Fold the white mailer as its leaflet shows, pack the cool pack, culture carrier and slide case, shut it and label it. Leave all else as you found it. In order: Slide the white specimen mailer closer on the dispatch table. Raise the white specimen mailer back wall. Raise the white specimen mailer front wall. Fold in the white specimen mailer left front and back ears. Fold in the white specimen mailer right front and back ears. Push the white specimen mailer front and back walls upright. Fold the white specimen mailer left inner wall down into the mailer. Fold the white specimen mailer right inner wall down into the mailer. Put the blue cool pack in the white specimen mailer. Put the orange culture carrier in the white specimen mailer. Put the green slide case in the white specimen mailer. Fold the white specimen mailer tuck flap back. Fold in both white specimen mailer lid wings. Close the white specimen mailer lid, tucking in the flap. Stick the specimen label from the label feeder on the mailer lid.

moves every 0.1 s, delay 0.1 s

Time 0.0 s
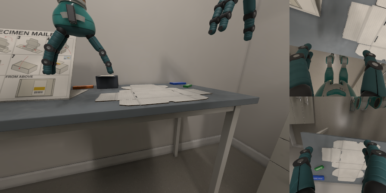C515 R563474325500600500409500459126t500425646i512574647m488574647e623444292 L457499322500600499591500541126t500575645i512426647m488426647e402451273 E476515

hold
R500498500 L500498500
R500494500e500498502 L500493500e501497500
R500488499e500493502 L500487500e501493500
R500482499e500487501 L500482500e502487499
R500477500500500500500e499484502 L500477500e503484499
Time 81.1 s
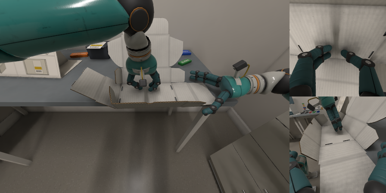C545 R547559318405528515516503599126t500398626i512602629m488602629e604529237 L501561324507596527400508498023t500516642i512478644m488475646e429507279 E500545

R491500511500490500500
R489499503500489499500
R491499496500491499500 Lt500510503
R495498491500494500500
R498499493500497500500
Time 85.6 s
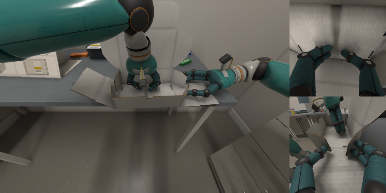C545 R542558321404528496496503600064t500465646i512551647m488541646e599525251 L501561324507596527400508498024t500517642i512477644m488474646e429507279 E500545

hold
R499501500
R499502499
R499503499
hold
hold
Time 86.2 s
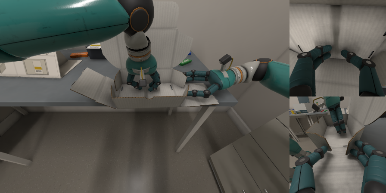C545 R542559320404528496496503600064t500465646i512551647m488540646e599525251 L501561324507596527400508498024t500517642i512477644m488474646e429507279 E500545

hold
R496501500
R493501498
R491501498
R490501498
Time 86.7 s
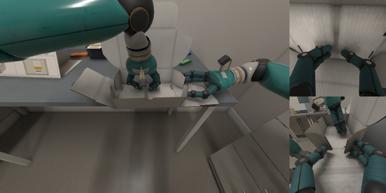C545 R540559319404528496496503600063t500465646i512551647m488539646e599526250 L501561324507596527400508498024t500517642i512477644m488474646e429507279 E500545

R486501499t500485499m500506501
R482501499t500476497
R479500500t500475496m500505500
R479500500t500477494
R480500500t500490498
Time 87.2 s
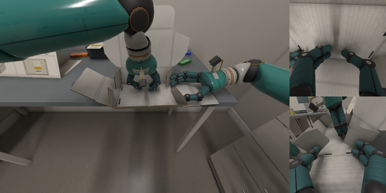C545 R532559319404528496496503600087t500444643i512551646m488544647e596528249 L501561324507596527400508498024t500517642i512477644m488474646e429507279 E500545

R480501499t500505502i500499499
R479500500
R484500500
R502500502t500524502i500500499
R520501502t500528500m500502500
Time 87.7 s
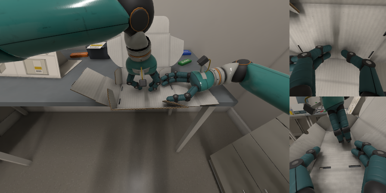C545 R524559318404528495496503600084t500445644i512550646m488544646e592530249 L501561324507596527400508498024t500517642i512477644m488474646e429507279 E500545

R529501503t500530498
R531501502t500513498
R530501502t500491501i500499499m500500501
R527501502t500481502m500499500
R516500502t500482501m500499500
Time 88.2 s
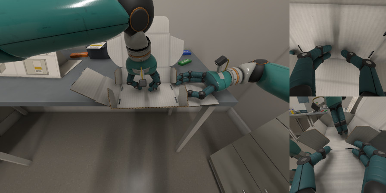C545 R539559319404528496496503600061t500469645i512548645m488545647e598527249 L501561324507596527400508498024t500517642i512477644m488474646e429507279 E500545

hold
hold
Rt500498500 L500501501500500500500
hold
Li500498502
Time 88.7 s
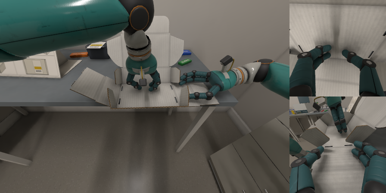C545 R542559319404528495496504600074t500455645i512548644m488544647e599526249 L501560324508596527400508498029t500521643i512475645m488474646e429507279 E500545

hold
hold
R501501499500500499500t500498500i500498502m500502500 L496509499499500501500
R502502499500500498500t500490500i500507502m500510500 L493515498499499502500
R502502499499500497500t500482500i500515502m500518500 L493516498
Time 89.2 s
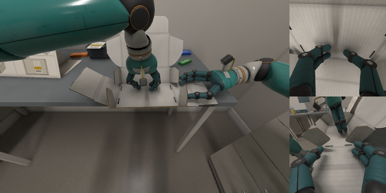C545 R542559319404529496496503600076t500454646i512548645m488545647e599526249 L501561324507596527400508498031t500522644i512475646m488474646e429507279 E500545

R501502499499500497500t500476500i500520501m500524500 L494516498498500502500
R501501500500500498500t500474496i500522498m500526496
Rt500475492i500527491m500527490
Rt500475486i500529485m500527485
Rt500476483i500527484m500525485
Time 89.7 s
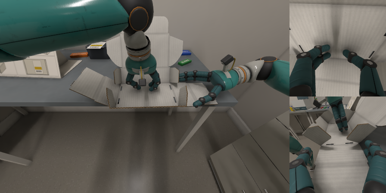C545 R543559318406532496496503600126t500418641i512580642m488581642e601526249 L501561324507596527400508498031t500521643i512473645m488474646e429507279 E500545

Rt500484487m500517489
Rt500491492
hold
hold
hold
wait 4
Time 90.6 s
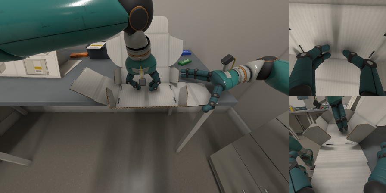C545 R543559318405532496496503600126t500398626i512602629m488601629e601526249 L501561324507596527400508498031t500521643i512473645m488474646e428507279 E500545

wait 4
R499501500500501500500
R496502494501506500500
R494504486501512500500
R493504482501514500500
R492503483502513500500
R488502490501508500500
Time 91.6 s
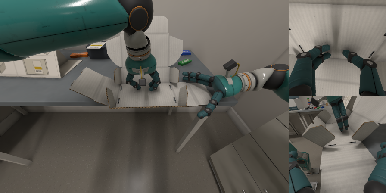C545 R541560313406533510511502599126t500398626i512602629m488601629e603531235 L501561324507596527400508498031t500521643i512473645m488474646e428507279 E500545

R485502497500503501500
R484502501
R485502503
R489501514500498500500
R494501525500497500500
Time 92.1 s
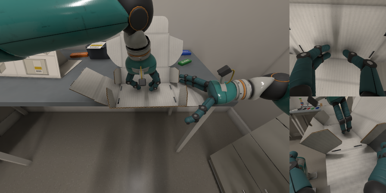C545 R534561311407532517518500598126t500398626i512602629m488601629e601534229 L501561324507596527400508498031t500521643i512473645m488474646e428507279 E500545

R495500527500496500500
R494500522500495499500
R493501513500493499500
R491501505500491500500
R491501502500490500500
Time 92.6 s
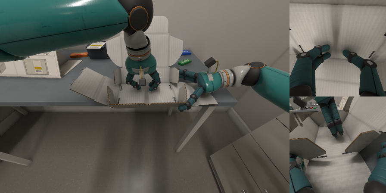C545 R530561322406532508509500600126t500398625i512602629m488601629e595531244 L501561324507596527400508498031t500521643i512473645m488474646e428507279 E500545

R492500500499490500500
R496499494497495499500
R500499489495499499500
R501500492
R501500498
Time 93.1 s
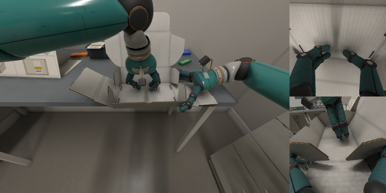C545 R527560319406533496497504600126t500398625i512602629m488601629e594529249 L501561324507596527400508498031t500521643i512473645m488474646e428507279 E500545

hold
hold
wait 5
Rt500511510m500488509
Rt500519516m500485512
Rt500519515i500489509m500485511
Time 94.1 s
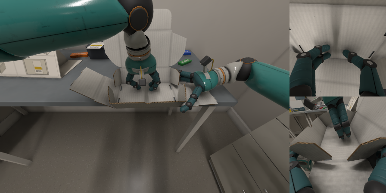C545 R527560318406533495497505600126t500403630i512602629m488596633e594529249 L501561324507596527400508498031t500521643i512473645m488474646e428507279 E500545

Rt500515510i500487510m500489507
Rt500520510m500487507
R499501501t500520509m500483508
Rm500480509
Rt500512505i500497502m500480508
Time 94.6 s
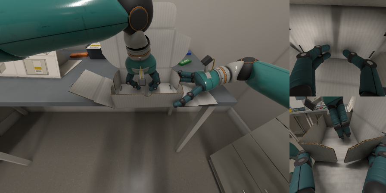C545 R528560318406533495496505600126t500425645i512591637m488583642e594529249 L501561324507596527400508498031t500521643i512473645m488474646e428507279 E500545

R497502501499501500500
Rm500485506
hold
R496502500
Rt500492497i500494504m500503499
Rt500486493i500493504m500504498
Rt500483489m500505497
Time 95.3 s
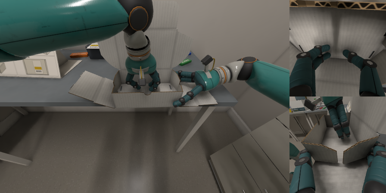C545 R528560319406533495497505600126t500421644i512587640m488582643e595529249 L501561324507596527400508498031t500521643i512473645m488474646e428507279 E500545

Ri500493504
Rt500493494i500490505m500499500
Rt500505504i500488507
Rt500509507i500486507m500497502
R498502499t500514509i500485507
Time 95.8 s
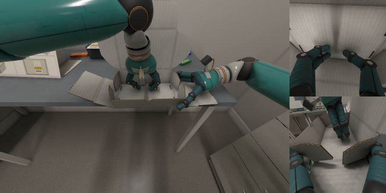C545 R528560319405532496498505600126t500408635i512584642m488584642e594529249 L501561324507596527400508498031t500521643i512473645m488474646e428507279 E500545

Rt500520510i500484507
Rt500519509
Rt500514506i500488505
Ri500490504
Ri500493503
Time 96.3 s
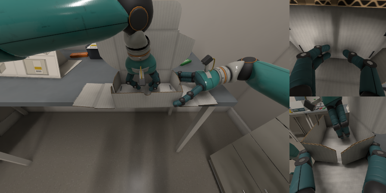C545 R528560319405532496497505600126t500425645i512579644m488582643e594529249 L501561324507596527400508498031t500521643i512473645m488474646e428507279 E500545

hold
Rt500498499i500504498m500502499
Rt500497499i500507497
Rt500499499i500509495m500502499
Rt500504501
Rt500509503i500500499
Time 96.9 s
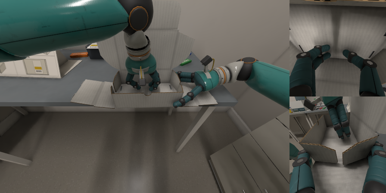C545 R528560318406532495497505600126t500422644i512588640m488584642e594529249 L501561324507596527400508498031t500521643i512473645m488474646e428507279 E500545

Rt500513505i500493504
Rt500515506i500493504
Rt500499500
Rt500495499
Rt500492497m500498500
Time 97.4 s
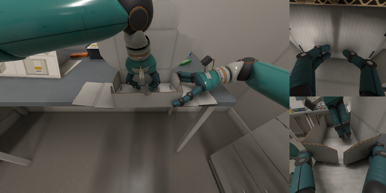C545 R528560318406532495497506600126t500428646i512587640m488585642e594529249 L501561324507596527400508498031t500521643i512473645m488474646e428507279 E500545

Rt500494498m500499500
Rt500499500
Rt500505503m500501500
Rt500513505
Rt500493494i500501499m500504498
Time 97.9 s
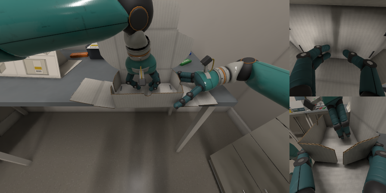C545 R528560318406532496497505600126t500418643i512586641m488584642e594529249 L501561324507596527400508498031t500521643i512473645m488474646e428507279 E500545

Rt500486490i500502499
Rt500482487i500503498
Rt500490493
Rt500501501i500499501
Rt500506505i500495503
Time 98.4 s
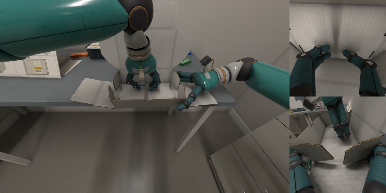C545 R527560318406532496497505600126t500406633i512590638m488588640e594529249 L501561324507596527400508498031t500521643i512473645m488474646e428507279 E500545

Rt500507505i500492505
Rt500507505i500489506
Rt500509507i500488507
Rt500510507
Ri500493504
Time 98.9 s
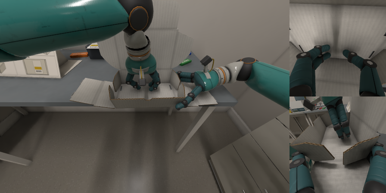C545 R528560318405532496497505600126t500412639i512584642m488588640e594529249 L501561324507596527400508498031t500521643i512473645m488474646e428507279 E500545

Ri500496502
Ri500499501
hold
L495513497t500500502i500507501m500504500
Ri500501499 L494503496t500491498i500515498m500512497
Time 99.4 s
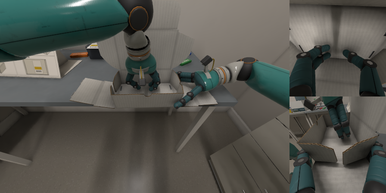C545 R528560318406532495497505600126t500418643i512587641m488588640e594529249 L501561324507596527400508498031t500521643i512473645m488474646e428507279 E500545

Ri500502497 L494489493t500480493i500524495m500520494
Ri500505495 L498472488501500499500t500473487i500528491m500523491
Rt500504502i500502497 L502459483502501496500t500478489i500521492m500519493
Rt500506503i500499500 L489466486501502494500t500514508i500491505m500491505
Rt500507504i500495504 L485484494500502495500t500512509i500493506m500493506
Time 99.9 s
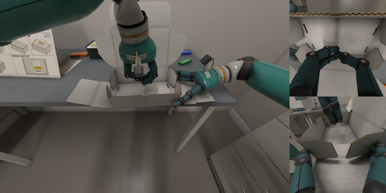C545 R527560318406532496497505600126t500421644i512590637m488588640e594529249 L500547318510595528401511499000t500500636i512496641m488495641e425504280 E500545

Rt500507503i500492506 L491498499t500510508i500496505m500495505
L499502500t500501503
Rt500504502i500492506 Lt500497501i500504501m500503501
R500500500 L500500500500500500500t500496500i500505500m500505500
Lt500495500i500505500m500505500
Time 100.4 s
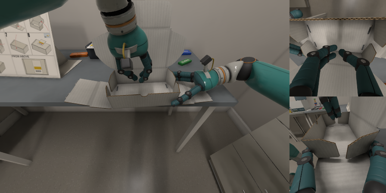C545 R527560318406532496497505600126t500426647i512587641m488588640e594529249 L496545317514595528401514500003t500510645i512491647m488489647e419503278 E500545

Ri500500499 Lt500496500m500505500
R500502499500500500500i500506495 L496498499500500498500t500492496i500507497m500507497
Ri500508493 L489492498500501496500t500481489i500517492m500516492
Rt500503501i500507493 L475489498500502493500t500473482i500523487m500521488
Rt500505502i500500499 L461489498500503490500t500481489i500516492m500515493
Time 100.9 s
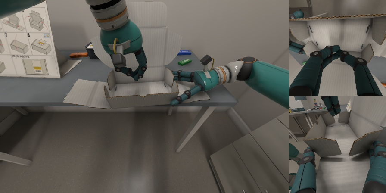C545 R527560318406532496497505600126t500428648i512592637m488588640e594529248 L493542317518594528402519501000t500503643i512498646m488497645e415503277 E500545

Rt500505502i500496503 L452493498500504488500t500488494i500510495m500509496
Ri500494505 L464497499500503491500t500496498i500504498m500503499
L485500500t500502500i500499500m500499500
Ri500495504 Lt500503500i500499500m500498500
Lt500502500i500499500m500499500
